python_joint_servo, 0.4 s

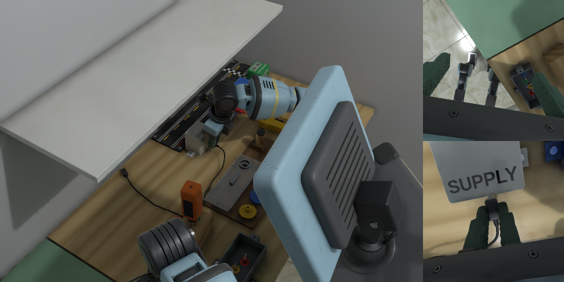R joints -37 58 80 115 77 -91 38, 264 -645 50, 12 -14 -98, -71 -70 1, 15. L joints 153 7 -90 77 -64 100 -108, 499 -11 275, 0 0 -100, 0 -100 0, 110. Torso joints 287. Base. Camera 528 383 1083, -17 -70 -70, -97 24 0
right.servo_j([-0.650, 1.011, 1.396, 2.000, 1.339, -1.588, 0.659])
right.gripper.move(0.015)
left.servo_j([2.662, 0.130, -1.570, 1.338, -1.109, 1.741, -1.892])
left.gripper.move(0.110)
torso.move(0.287)
base.move(0.000, 0.000, 0.000)

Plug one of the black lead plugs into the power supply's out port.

right.servo_j([-0.636, 1.061, 1.370, 1.918, 1.331, -1.562, 0.633])
right.gripper.move(0.007)
left.servo_j([2.659, 0.120, -1.572, 1.325, -1.111, 1.741, -1.897])
torso.move(0.289)
